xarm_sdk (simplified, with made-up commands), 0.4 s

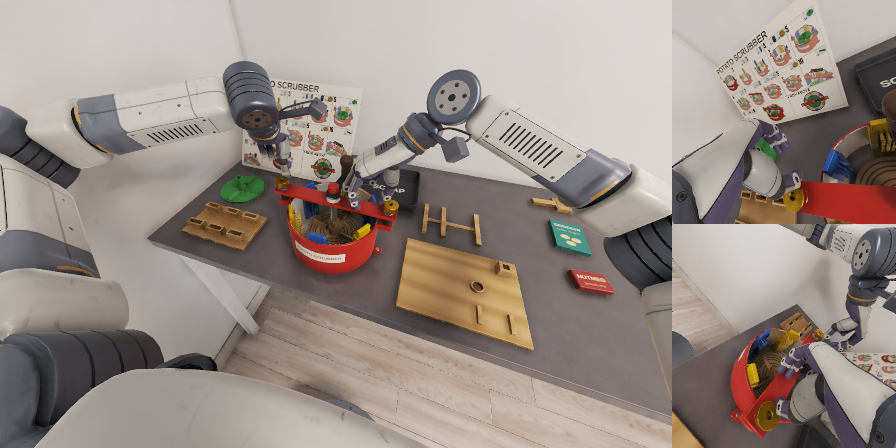R 488 80 164, 0 0 -100, -29 96 0, 33, tips 8 26 123, 24 74 125, 6 75 125, -10 40 66, -21 39 60. L 535 309 165, 0 0 -100, -89 -45 0, 35, tips 23 -24 124, 23 -74 125, 6 -74 125, -10 -41 66, -21 -39 59. Base. Camera 127 27 478, 64 23 -73, 34 -94 0
right.set_servo_cartesian([487.7, 80.0, 164.4, 179.7, 0.1, -163.4])
right.set_gripper_position(294)
right.move_thumb(7.8, 26.1, 122.8)
right.move_index(24.2, 74.1, 125.1)
right.move_middle(5.9, 74.5, 125.0)
right.move_ring(-9.8, 40.1, 66.1)
right.move_little(-21.4, 39.1, 59.6)
left.set_servo_cartesian([534.8, 308.8, 165.0, -180.0, 0.1, -63.2])
left.set_gripper_position(313)
left.move_thumb(22.9, -23.9, 123.7)
left.move_index(23.3, -74.3, 125.1)
left.move_middle(6.5, -74.1, 125.4)
left.move_ring(-10.0, -40.6, 65.8)
left.move_little(-21.5, -38.8, 59.5)
base.move(0.0, 0.0, 0.0)

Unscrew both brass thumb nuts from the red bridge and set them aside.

right.set_servo_cartesian([474.8, 59.8, 163.6, 179.8, 0.0, -163.7])
right.set_gripper_position(348)
right.move_thumb(19.8, 19.2, 124.0)
right.move_index(24.2, 74.3, 125.1)
right.move_middle(6.1, 73.8, 124.9)
right.move_ring(-9.8, 40.1, 66.2)
right.move_little(-20.9, 39.1, 59.1)
left.set_servo_cartesian([510.8, 317.1, 164.5, -180.0, 0.1, -63.5])
left.set_gripper_position(339)
left.move_thumb(10.9, -20.1, 124.7)
left.move_index(23.2, -74.4, 125.0)
left.move_ring(-10.0, -40.6, 65.4)
left.move_little(-21.3, -38.8, 59.5)
base.move(-0.1, -0.1, 0.0)
